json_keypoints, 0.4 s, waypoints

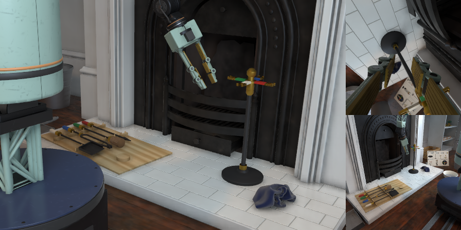R 826 -119 426, 16 -50 -85, 83 -40 39, 42. Base. Camera -619 -953 794, 79 54 -30, 58 -82 3
{"arm": {"points": [806.7, -58.2, 528.3, 800.1, -106.2, 414.3, 851.2, -130.9, 438.4]}, "base": [0.0, 0.0, 0.000]}

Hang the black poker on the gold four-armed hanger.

{"arm": {"points": [817.7, -28.3, 367.7, 791.4, -102.9, 272.4, 850.7, -114.1, 284.6]}, "base": [-0.1, 0.0, 0.000]}
